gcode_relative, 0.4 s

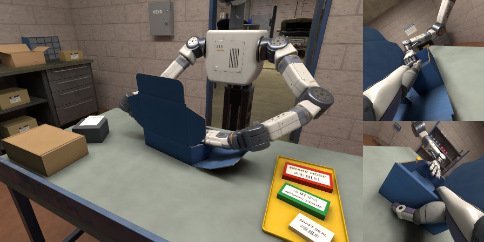R 577 -103 6, 4 30 -95, 0 96 30, 4, tips 86 15 102, 20 33 97, 6 34 96, -9 32 92, -22 41 97. L 540 118 15, -13 -43 -89, -3 90 -43, 27, tips 50 -105 76, 27 -144 97, 4 -150 106, -18 -145 97, -40 -123 86. Base. Camera 1185 427 450, -76 -52 -40, -56 83 -1

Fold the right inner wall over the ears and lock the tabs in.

T1 G91 G1 X0.0 Y0.0 Z0.0 A0.0 B0.0 C0.0 S1.6
T1 M100 (index) -0.1 -1.0 0.4
T1 M100 (little) -1.9 0.5 0.9
T2 G91 G1 X0.2 Y0.4 Z59.0 A0.1 B-0.6 C-0.5 S28.0
T2 M100 (thumb) 2.2 1.2 -0.5
